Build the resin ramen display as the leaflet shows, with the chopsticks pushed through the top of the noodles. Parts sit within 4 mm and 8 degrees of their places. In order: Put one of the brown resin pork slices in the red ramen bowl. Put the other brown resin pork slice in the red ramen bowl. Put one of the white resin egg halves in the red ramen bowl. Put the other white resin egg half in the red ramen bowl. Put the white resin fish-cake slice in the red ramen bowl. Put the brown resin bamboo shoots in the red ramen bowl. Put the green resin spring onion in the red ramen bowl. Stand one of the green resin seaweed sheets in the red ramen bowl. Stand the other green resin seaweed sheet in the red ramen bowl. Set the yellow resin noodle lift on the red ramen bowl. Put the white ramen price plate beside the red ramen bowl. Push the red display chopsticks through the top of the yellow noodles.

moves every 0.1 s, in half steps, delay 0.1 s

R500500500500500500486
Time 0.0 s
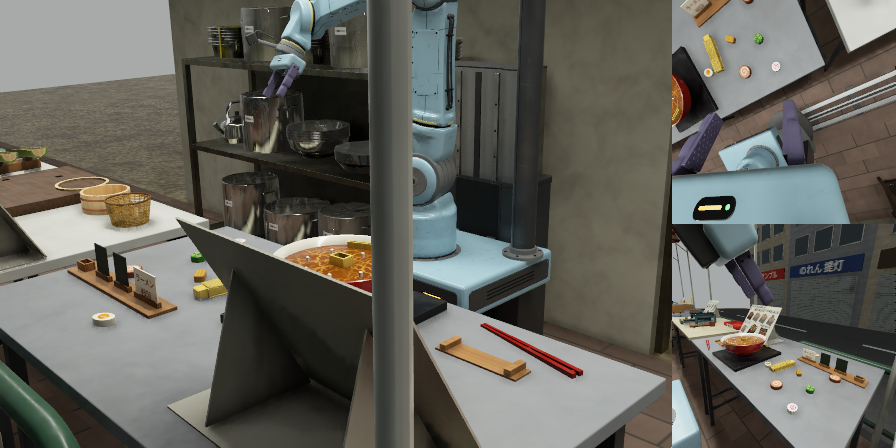C517 R458561688451580466455510589072e550503663

R492506492
R479518481502498498500
R463534463504494498500
R446548450506494498500
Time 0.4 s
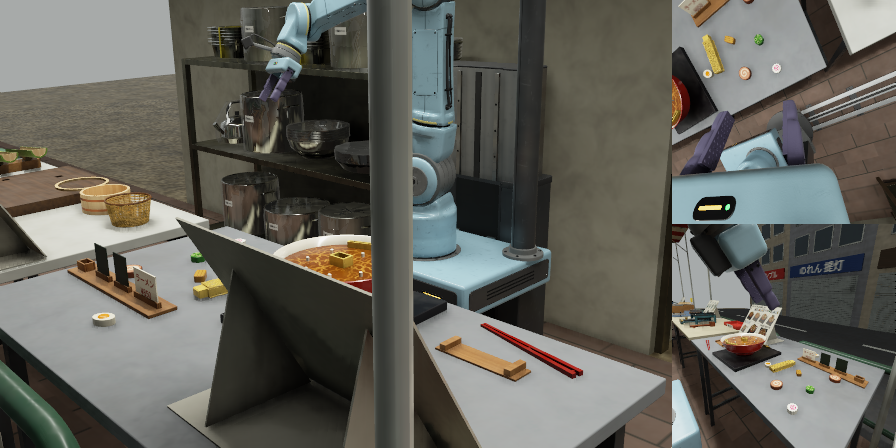C517 R453565684453581466454510588058e546502664

R434556438506494496500
R428562432506492496500
R423566429506490496500
R423566427506490496500
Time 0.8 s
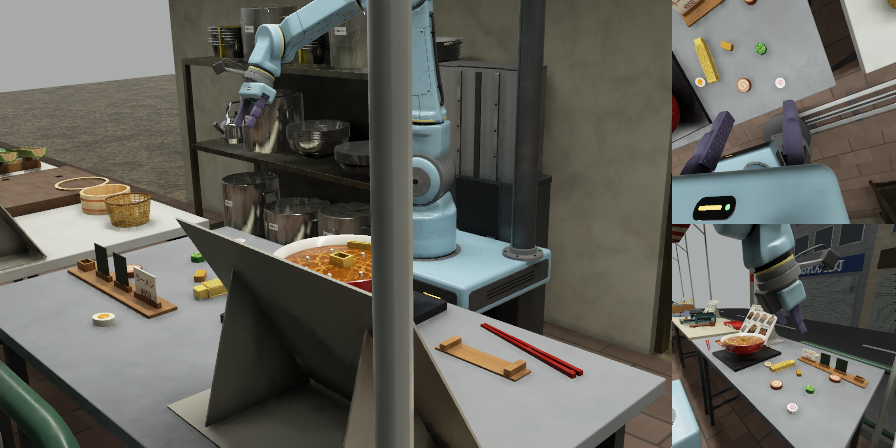C517 R437578669458585467449507586058e532503669

R425564429508492498500
R425564429508492498500
R423566429506490496500
R421568427506490496500
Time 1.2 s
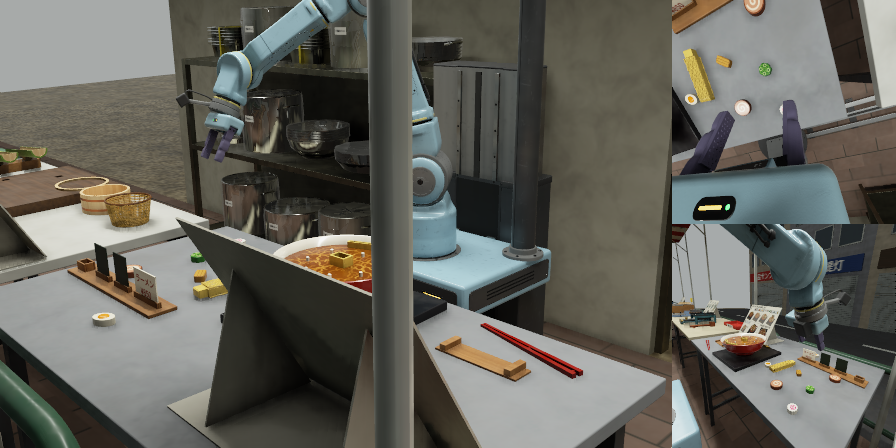C517 R421593654463588469443505582058e511508670

R421568427508492496500
R423566429508492498500e401550475
R426564431506490498500
R424566431506490496500
